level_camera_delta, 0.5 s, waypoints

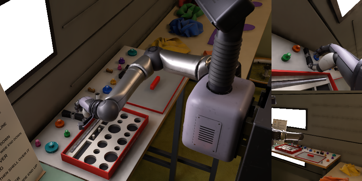R -195 849 949, -30 91 27, -47 -39 79, 30, tips 13 18 105, 20 61 105, 5 61 105, -9 34 55. Base. Camera 914, 0 61 79, 100 0 0

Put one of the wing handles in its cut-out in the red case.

R465505542468564485501t500500499i500500500m500500500r500500500 B500500500
